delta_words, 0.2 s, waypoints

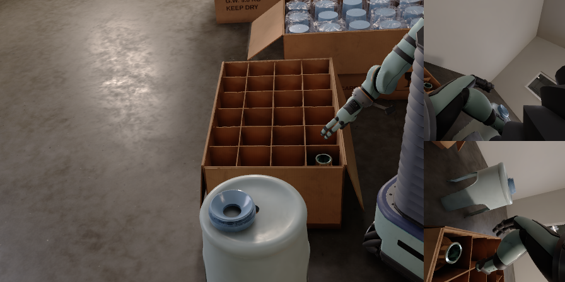R 267 928 1201, -38 89 26, -75 -13 -65, 64, tips 13 1 104, 18 78 105, 4 78 105. L 506 694 792, -81 -6 58, 58 3 82, 81, tips 13 10 103, 18 -89 104, 3 -89 105. Camera 1316, -7 61 79, 99 11 0

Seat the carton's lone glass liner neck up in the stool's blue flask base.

R left 2 down 12 near 2 tipaway 0 close 1t500500500i500500500m500500500 L down 12 near 1 tipaway 0
